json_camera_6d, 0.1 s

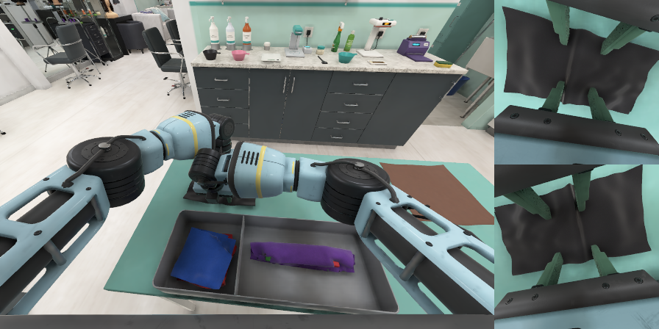R -93 116 601, 2 53 85, 100 7 -7, 55. L -88 55 659, -2 83 56, -100 -7 7, 46. Base. Head 0 46. Camera 1347, 0 -70 -72
{"right": {"position": [-0.093, 0.116, 0.601], "rotation": [0.095, -0.848, 0.521, 0.995, 0.069, -0.069], "gripper": 0.055}, "left": {"position": [-0.088, 0.055, 0.659], "rotation": [-0.097, 0.555, -0.826, -0.995, -0.070, 0.070], "gripper": 0.046}, "base": [0.000, 0.000, 0.000], "head": [-0.001, 0.801]}

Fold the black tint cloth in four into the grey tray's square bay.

{"right": {"position": [-0.093, 0.117, 0.604], "rotation": [0.096, -0.847, 0.522, 0.995, 0.069, -0.070], "gripper": 0.055}, "left": {"position": [-0.088, 0.058, 0.662], "rotation": [-0.099, 0.555, -0.826, -0.995, -0.064, 0.076], "gripper": 0.055}, "base": [0.000, 0.000, 0.000], "head": [-0.001, 0.801]}
